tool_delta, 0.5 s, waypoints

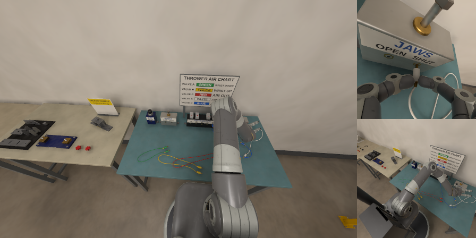R 571 861 636, 37 65 66, 88 -47 -4, 5, tips 0 -16 159, 30 126 155, 0 13 161, -30 124 157. Base. Head 6 49. Camera 916, 0 75 66, 100 0 0

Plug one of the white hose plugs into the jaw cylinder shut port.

R517502513497500502495t500521485i500500500m500468476r500502499 B500500500 E499500
